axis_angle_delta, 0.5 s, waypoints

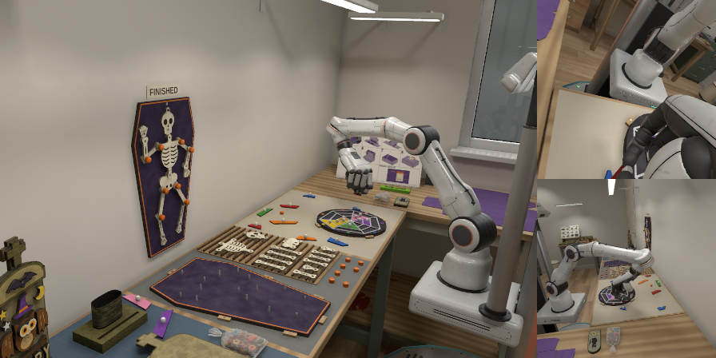R 546 -195 68, 0 -2 -100, -91 41 -1, 0, tips 24 52 154, 26 81 156, 9 64 89, -14 61 79, -31 59 73. Base. Camera -127 1537 641, 52 -81 -28, -83 -56 5

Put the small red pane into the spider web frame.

position: -1.2 1.7 0.8; rotation: 0.03 0.00 -1.00 26.6; thumb: 0.0 0.3 -0.1; index: 0.1 -0.4 -0.2; middle: 0.0 0.0 0.0; ring: -0.1 0.0 0.0; little: 0.1 0.0 0.0
base: 0.0 0.0 0.0
